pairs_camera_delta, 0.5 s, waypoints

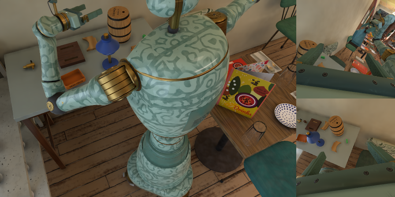R 180 -582 1072, -55 9 83, 54 -72 43, 110. L -240 -373 979, 68 -54 50, 72 38 -58, 110. Base. Camera 1850, 2 -59 -81

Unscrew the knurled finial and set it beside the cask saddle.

R: position x=-1 y=+57 z=+79 rotation rx=-0.3 ry=+0.2 rz=+0.0 | L: position x=-1 y=+57 z=+79 | base forward=+0 left=+0 turn_left=+0.0
